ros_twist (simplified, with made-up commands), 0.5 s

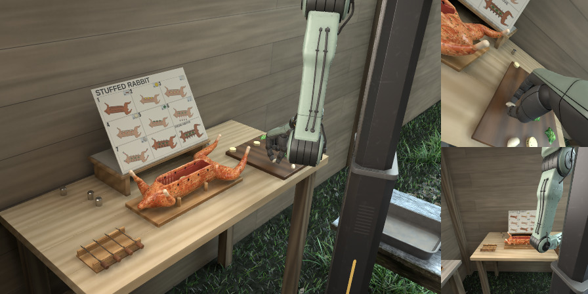R 212 -310 49, -1 0 -100, 88 -48 -1, 0, tips 19 43 149, 22 73 150, 8 53 86, -13 49 76. Base. Camera -15 1236 839, 25 -86 -44, -95 -30 4

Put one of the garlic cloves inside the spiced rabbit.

twist: {linear: {x: 0.074, y: -0.061, z: 0.001}, angular: {x: -0.01, y: 0.00, z: -0.72}}
gripper: {position: 0.000}
thumb: {thumb_x: 0.000, thumb_y: 0.000, thumb_z: 0.000}
index: {index_x: 0.000, index_y: 0.000, index_z: 0.000}
middle: {middle_x: 0.000, middle_y: 0.000, middle_z: 0.000}
ring: {ring_x: 0.000, ring_y: 0.000, ring_z: 0.000}
cmd_vel: {linear: {x: 0.000, y: 0.000}, angular: {z: 0.000}}
